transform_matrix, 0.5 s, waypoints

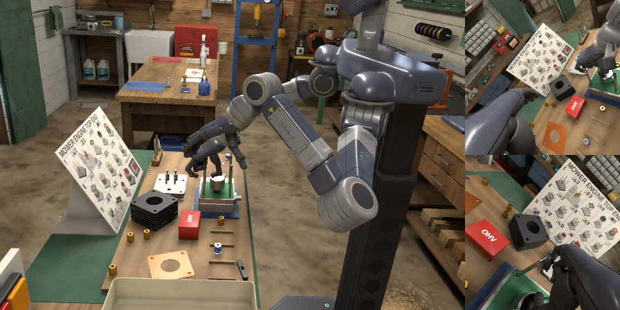R 488 5 119, -1 -3 -100, 100 9 -2, 25, tips 15 18 108, 18 72 108, 6 44 66, -10 43 58, -22 41 52. L 449 251 299, -1 0 -100, -87 50 1, 96, tips 15 26 115, 21 -120 116, 4 -121 117, -13 -121 113, -29 -117 92. Base. Camera 456 1158 722, -4 -91 -41, -100 2 6
right matrix: -0.088 0.996 -0.015 0.488 0.996 0.088 -0.027 0.005 -0.026 -0.017 -1.000 0.119; gripper: 0.025; thumb: 0.015 0.018 0.108; index: 0.018 0.072 0.108; middle: 0.006 0.044 0.066; ring: -0.010 0.043 0.058; little: -0.022 0.041 0.052
left matrix: -0.496 -0.868 -0.008 0.449 -0.869 0.496 0.002 0.251 0.002 0.007 -1.000 0.299; gripper: 0.096; thumb: 0.015 0.026 0.115; index: 0.021 -0.120 0.116; middle: 0.004 -0.121 0.117; ring: -0.013 -0.121 0.113; little: -0.029 -0.117 0.092
base: 0.000 0.000 0.000

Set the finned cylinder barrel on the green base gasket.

right matrix: -0.088 0.996 -0.014 0.474 0.996 0.088 -0.026 -0.039 -0.024 -0.016 -1.000 0.202; gripper: 0.023; thumb: 0.016 0.021 0.106; index: 0.017 0.074 0.108; middle: 0.006 0.044 0.074; ring: -0.010 0.041 0.065; little: -0.022 0.040 0.057
left matrix: -0.480 -0.877 0.000 0.525 -0.877 0.480 0.004 0.177 -0.003 0.002 -1.000 0.215; index: 0.021 -0.119 0.116; middle: 0.004 -0.120 0.116
base: 0.001 0.000 -0.001
